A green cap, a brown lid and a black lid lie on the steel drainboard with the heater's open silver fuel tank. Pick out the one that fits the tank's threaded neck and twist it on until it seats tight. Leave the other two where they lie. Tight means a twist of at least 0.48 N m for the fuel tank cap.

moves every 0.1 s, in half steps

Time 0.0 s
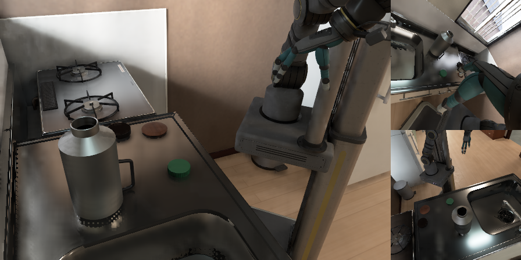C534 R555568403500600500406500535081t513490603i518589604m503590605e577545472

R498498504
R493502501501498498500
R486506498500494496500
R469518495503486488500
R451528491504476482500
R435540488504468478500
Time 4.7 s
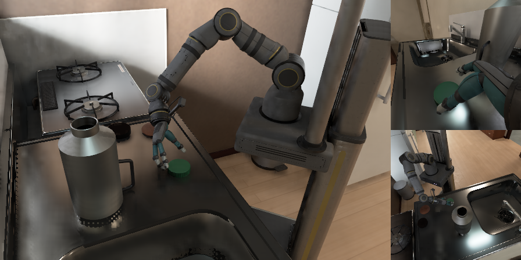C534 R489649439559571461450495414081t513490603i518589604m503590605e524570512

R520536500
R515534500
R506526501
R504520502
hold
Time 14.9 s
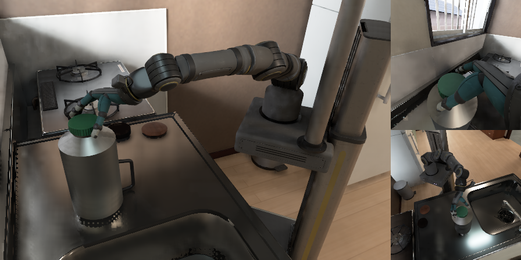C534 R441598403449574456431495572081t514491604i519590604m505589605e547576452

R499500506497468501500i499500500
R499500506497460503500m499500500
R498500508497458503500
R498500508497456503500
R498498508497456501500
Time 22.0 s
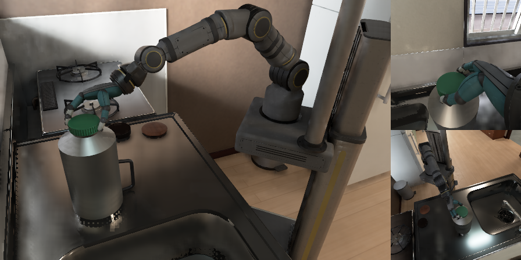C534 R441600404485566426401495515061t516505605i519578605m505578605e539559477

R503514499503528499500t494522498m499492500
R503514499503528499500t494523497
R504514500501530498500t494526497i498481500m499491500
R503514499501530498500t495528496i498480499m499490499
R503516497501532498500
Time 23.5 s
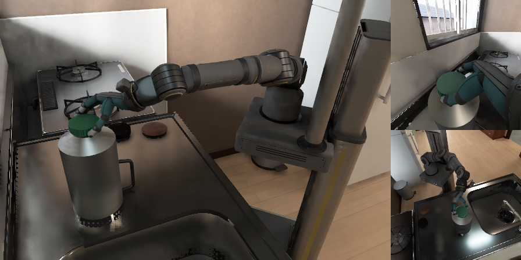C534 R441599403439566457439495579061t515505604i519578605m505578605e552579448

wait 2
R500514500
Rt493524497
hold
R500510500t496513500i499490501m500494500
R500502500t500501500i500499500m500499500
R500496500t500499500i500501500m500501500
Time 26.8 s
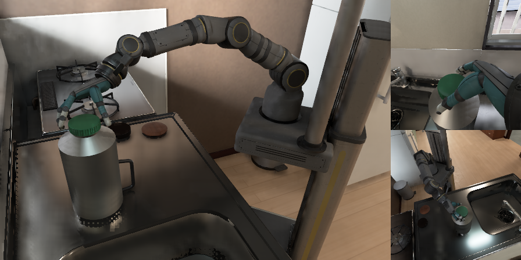C534 R440598403515567428404494474081t513489603i518590604m503590605e527568485

R497500505498478499500
R498500504498488499500
hold
hold
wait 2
R501498503t500507501i500491501m500495500
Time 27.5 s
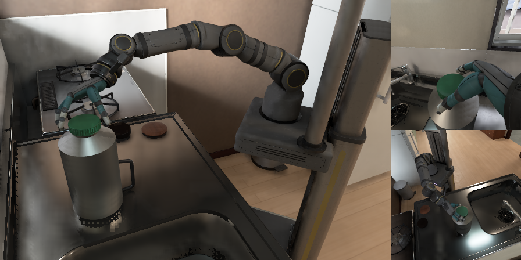C534 R440599404521567428406495467081t513489603i518590604m504590605e524574484

Rt500512501i500485501m500489500
Rt500513501i500485501m500488500
Rt500508501i500494500m500488500
Rt500504502i499494501m500501500
Rt500517501i499482500m500496500
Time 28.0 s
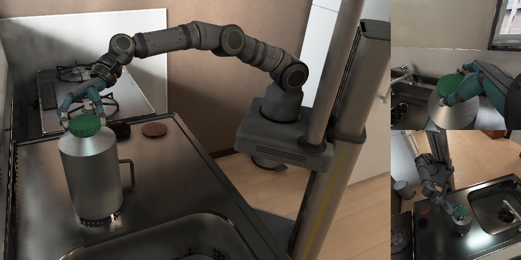C534 R440599404521567428406495467065t513501606i518578605m504578605e524574484

R503498503t501535499i499472498m500491500
Rt501540496i499470496m500488499
R503508503t502540494i499467494m500486498
R502514501t502540493
R502518501500504500500
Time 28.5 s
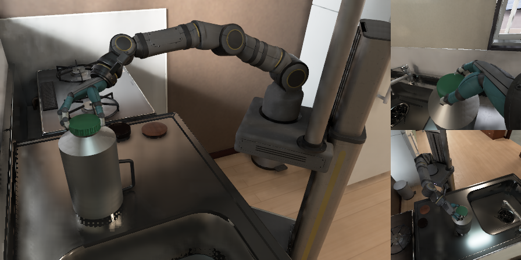C534 R440599404521566428406494467060t514503606i518576605m504576605e524574485

R503518499501510498500
R507516499503522499500e525458498
R507516499503532499500e536446493
R510516498503540499500
R510516498501542498500
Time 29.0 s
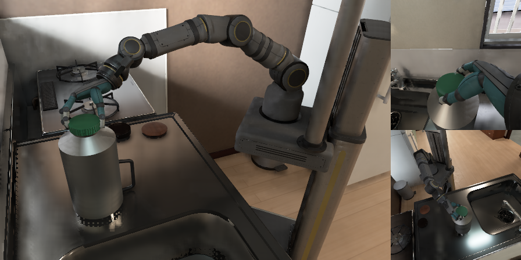C534 R440599404508567426402494483060t516503606i519576605m504576605e529565484

R510516498501542498500t498539493
R508516497501538498500
R508516497502536496500
R508516497502532496500t497539493
R508516497502530496500
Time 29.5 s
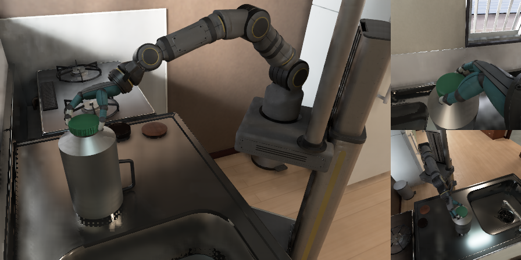C534 R440600404488566426401494512060t516503606i519576605m504576605e539559477

R506516496501528498500
R506516496501528498500
R506516496501528498500t496539494
R507516494502530496500
R507516494502530496500
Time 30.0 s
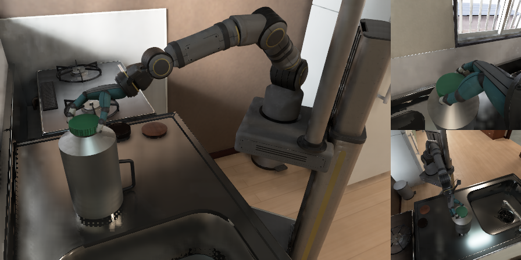C534 R440600404473566430405495532060t515503606i519575605m505576605e548560465

R507516494503532497500t500541493i498470495m499488499
R507518494503534499500
R507516494501538498500
R506516492501540498500
R506516492501542498500
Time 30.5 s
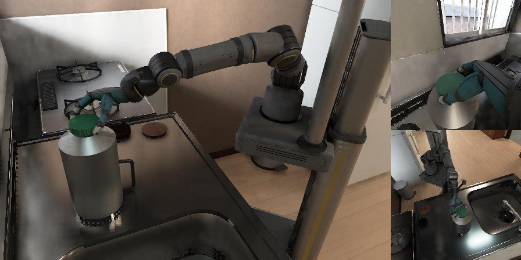C534 R441600404456566439417495555060t516503606i519576605m505576605e555568453

R506514492501544498500
R506514492501544498500
R504514491499542497500
R504516491499534497500
R503516493499526497500
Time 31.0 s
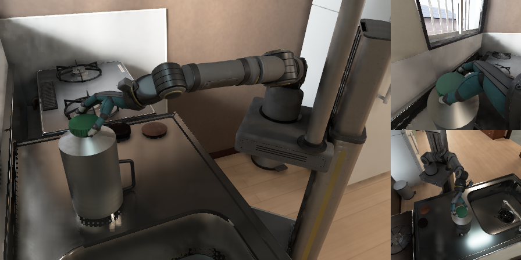C534 R441600404440566456437494577060t516503606i519576605m505576605e553580447

hold
hold
hold
hold
R503506495t499521500i499484500m499494500
R503498495t499500500i500500501m500499500
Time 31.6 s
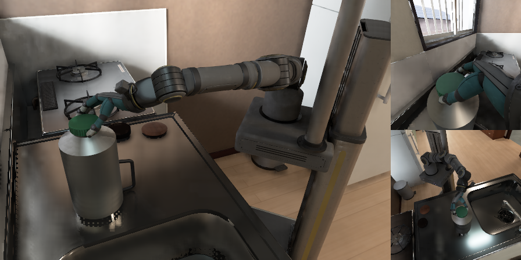C534 R441600404437566460442494581061t517503606i519576605m505577605e551582447

R503496495t500499500i500501500m500501500
R502496496t500498500i500501500m500501500
Rt501498500i499500500m500501500
Rt501497500i500501500m500502500
R500498500500494500500t499493499i499508500m500511501
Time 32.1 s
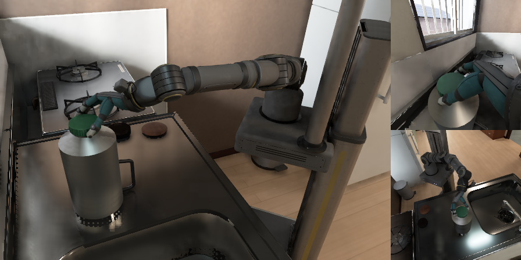C534 R441599403438567460442495581067t517501606i519580605m505580605e550582448

R499496502500488500500t497491498i499509499m499512500
R498496504500476500500t497492498i499509498
R498496508500466500500i499503499m499502500
R498496508501458503500t498497499i499500500
R498496510501454503500t499498499i500498500
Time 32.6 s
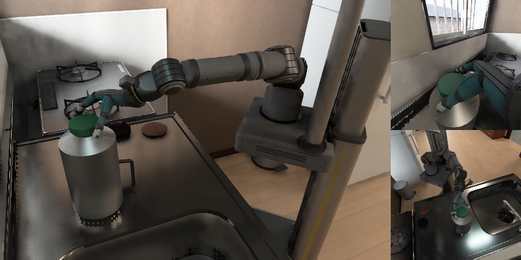C534 R441599403444567451430495572081t514491604i518591604m504591605e555575448

R498496510501454503500m500499500
R495496511500454500500
R496496509500456500500i500501500
R497494507500458500500
R497494505499460502500
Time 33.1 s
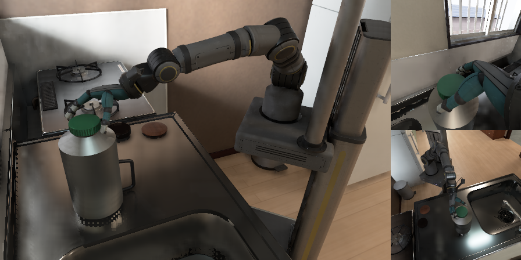C534 R441598404465567435409493542081t513490603i518590604m504590605e553562459

R497494505499462502500
R496494505499464502500
R496494505499466502500
R496496505500466500500
R496498505500464500500
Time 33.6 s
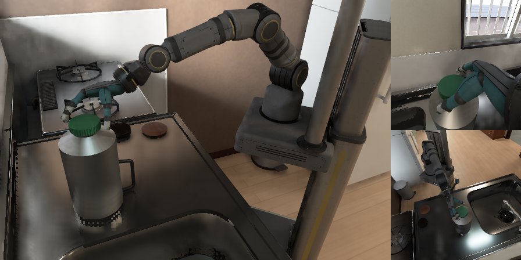C534 R441598404482567428402492516081t513490603i518589604m504590605e543557473

R496498505500462500500
R496498505499458502500
R493498506499456502500
R493498506499454502500
R493498506497454501500
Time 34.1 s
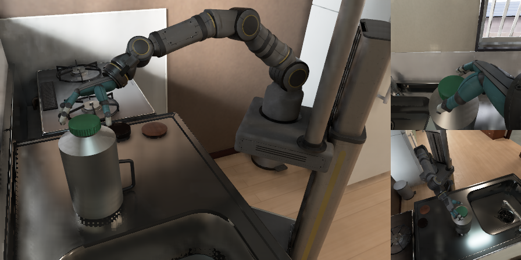C534 R441597404504567426401491486081t513490603i518589604m504590605e532562484

R494500504497456501500
R494500504497464501500
R497500503500474500500
R501500503500486500500
hold
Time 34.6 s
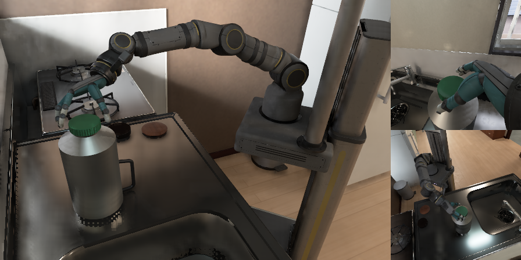C534 R440597404522567429408490462081t513490603i518589604m504590605e524574485

hold
hold
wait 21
R499498502t500510501i500492501m500495500
Rt500516501i500486501m500489500
Rt500516501i500485501m500488500
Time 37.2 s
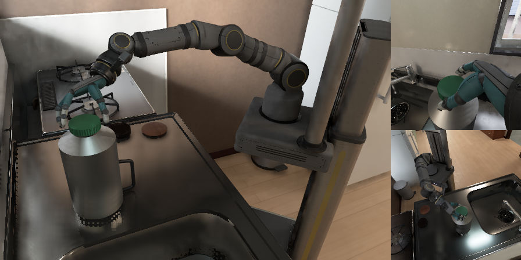C534 R440597404522567429408490462074t513497604i518582605m504585605e523574485

R499500502t500514500i500488500m500488500
Rt500501500i501500500m500488500
Rt500510500i500496500m500498500
Rt501527497i499486500m500493500
Rt503543490i499475497m500488499
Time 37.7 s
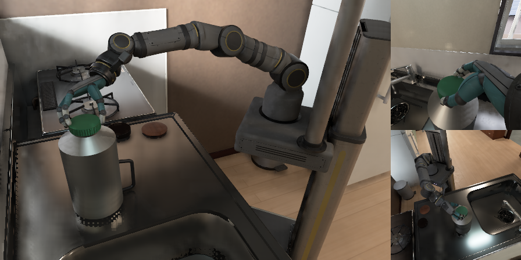C534 R440597404522567429408490462060t513503604i518574605m504578605e523574485

Rt503546487i499474496m500484498
R499502502t504545486i499472494m500482497
R499510502
R499522502
R499530502
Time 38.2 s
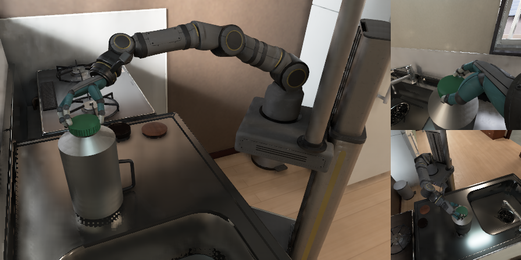C534 R441598404521566428408489462057t514506605i519573606m504579605e523574485

R499538502t502542488i498473495m500483498
R498540499502504496500t501539489i498475496m499485498
R499542497502510496500t499536491i497477497m499486499
R499540497504520495500t498533492i497478497
R502538496505530494500t497532493i496479498m498487499
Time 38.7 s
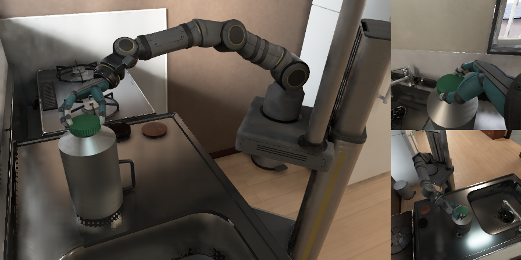C534 R441599405516565426406486467057t520508604i521574605m505580605e524571487

R502538496505536494500t496531494
R503538495505538494500
R503538495505538494500t496532493
R503538495506538492500
R501538494506538492500t496536491i495476497m499485499
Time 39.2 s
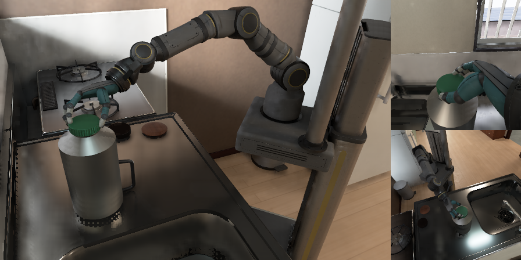C534 R441599405496565424401486494057t520508604i522574605m505580605e533561485

R500538496504534491500t496538490i495474497m499484499
R500538496504532491500t497539489i495473496
R500540496504528491500
R500540496504526491500
R497540497504524491500
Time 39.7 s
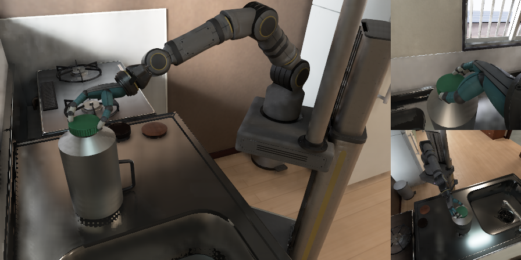C534 R441599405478564427402486517057t520508604i522574605m505580605e542557474

R497538497504524491500
R497538497504524491500t496538490i495474496
R497538497504526491500
R497538497502528490500t496536491i495475497m498485499
R497538497502530490500
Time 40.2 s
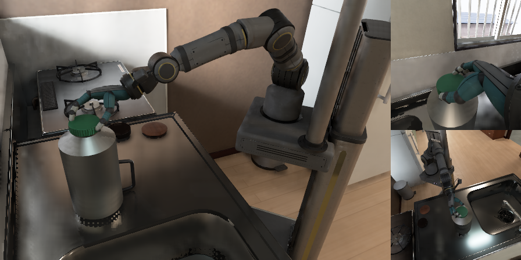C534 R442599404466564431407487533057t520508604i523574605m506580605e551560462

R497538497502534490500
R497538497504536491500i495476497
R497538497504538491500
R500536496502540492500t497537491i494475497m498484499
R498536495502544492500t497538490i494474496m498483499
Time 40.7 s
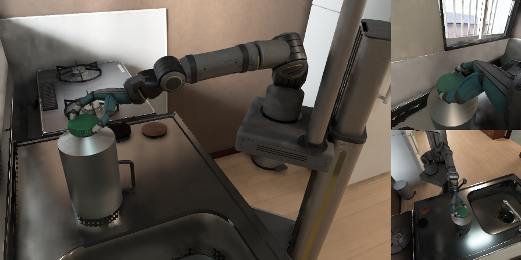C534 R442599404452565441416488554057t520508604i524575605m505581605e558571449

R498536495502546492500t497539489i493473496
R498536495502544492500t497540488i493472495m498482498
R500536496501538494500
R497536497501530494500i493471496
R496536498501520494500
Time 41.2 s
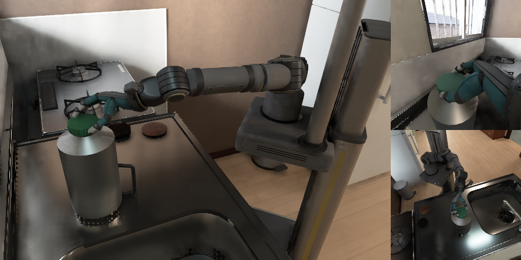C534 R442599404438565455433488574056t520510604i525577605m505582605e557583444

Rt497537489m499481499
hold
hold
hold
Rt497538488e491498505
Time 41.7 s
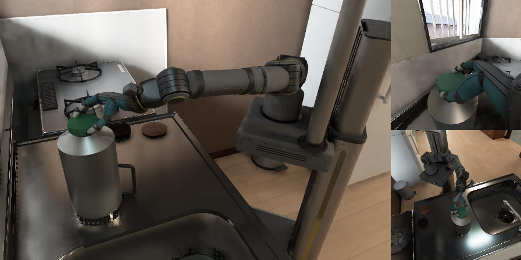C534 R442599404437565456435488575056t520511604i525577605m505583605e556584444

Re489484510
Re486474516
Re483476518
Re480478519
Ri492468495m498479498e477480520
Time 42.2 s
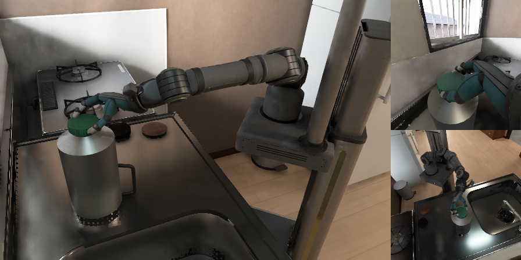C534 R442599404437565457435488575056t520511604i525577605m505583605e555577448

R495532502t498528494i494478499m499485500e477480520
R495518502499500493500t499508499i498494500m500496500e484478521
R495506502501496494500t500499500i500501500m500501500e492478518
R495496502501494494500t500499500i500502500m500501500
R495490502500494496500t499498500i499502500m500501500
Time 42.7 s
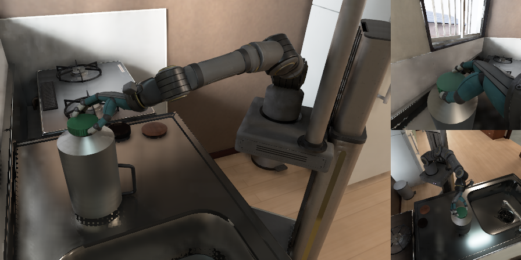C534 R442599404440566455433489573060t521509604i526578605m506585605e553571452

R497490503t499498500i500503500m500502500
Rt498493500i498507500m500506500
Rt496482500i496508500m499505501
R501496503t495480498i494507499m498503500
R503492503t495487498i494504499m498500500
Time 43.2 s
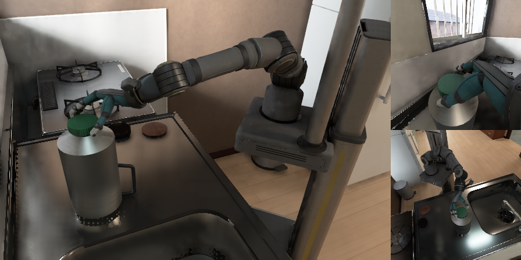C534 R441598404441567454432490572081t517493604i523588605m505590605e552570453

R509480504t497496499
R524462505t498500500i498502499
R543444507i499502499
R565432508t499501500
R582430509
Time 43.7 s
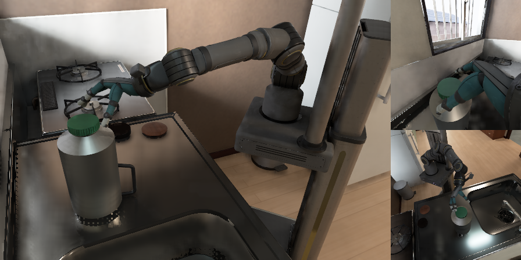C534 R446591404441567454432490572081t513489603i518586605m503590605e558564455

R588436510
R585446511
R566460510
R545474508
R522488504
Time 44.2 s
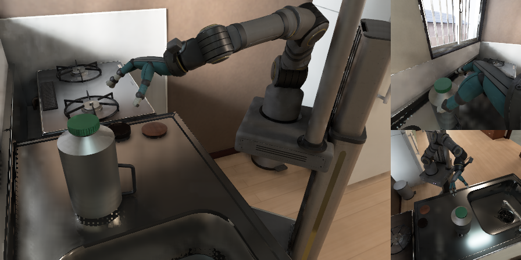C534 R464579406441566454432490572081t513490603i518586605m503590605e571554460

hold
hold
hold
hold
hold
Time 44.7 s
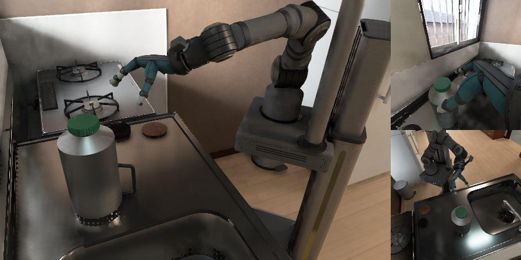C534 R465578406441567454432490572081t513490603i518586605m503590605e572553460

hold
hold
hold
hold
hold
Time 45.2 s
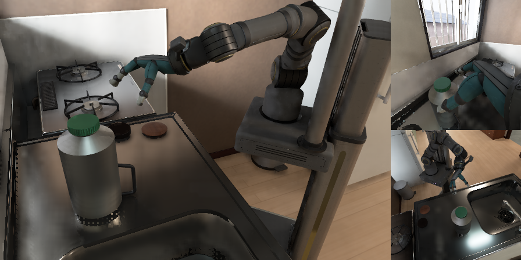C534 R465578406441567454432490572081t513490603i518586605m503590605e572553460

done
